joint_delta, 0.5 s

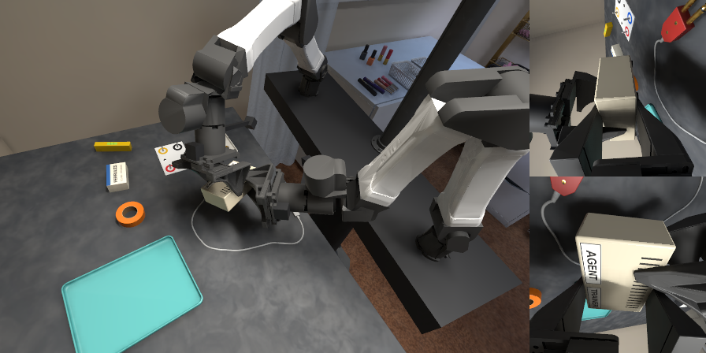R joints 34 48 57 53 71 9, 451 39 115, 11 46 -88, -51 79 35, 70. L joints 29 19 152 -62 85 81, 407 38 118, 78 -54 -31, -18 28 -94, 40. Camera 569 392 601, -33 -56 -76, -92 37 13

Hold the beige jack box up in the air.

R496500482533498495505 L501500500500502500495
